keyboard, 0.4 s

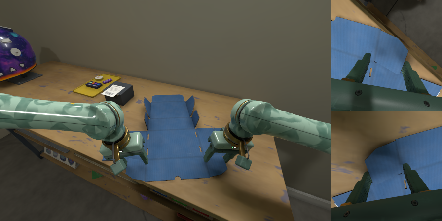R 174 427 249, -17 99 3, -98 -17 -5, 62. L -101 418 232, 20 98 4, -98 21 -6, 61. Base. Head 0 40. Camera 453, 0 64 76, 100 0 0

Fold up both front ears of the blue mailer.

R> a12 r28 s1 j7 x1 L> d10 r20 w1 l5 x1
